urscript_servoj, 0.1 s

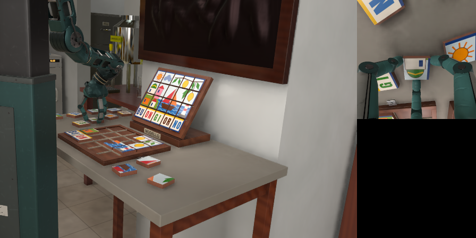R joints 18 8 69 33 -100 55, 372 -30 817, 0 0 -100, 27 -96 0, 57, tips 0 -38 152, 33 19 152, -30 17 152. Torso joints 841. Base. Camera -957 -653 1195, 95 19 -24, 21 -97 6
servoj([0.3066, 0.1341, 1.2040, 0.5770, -1.7407, 0.9667])
rq_move(157)
set_thumb([0.000, -0.038, 0.152])
set_index([0.033, 0.019, 0.152])
set_middle([-0.030, 0.017, 0.152])
set_torso([0.841])
set_base([0.000, 0.000, 0.0000])

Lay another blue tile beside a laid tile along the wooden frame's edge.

servoj([0.3068, 0.1334, 1.2057, 0.5772, -1.7414, 0.9672])
rq_move(186)
set_thumb([0.000, -0.028, 0.150])
set_index([0.020, 0.011, 0.148])
set_middle([-0.021, 0.012, 0.148])
set_base([0.000, 0.000, 0.0001])
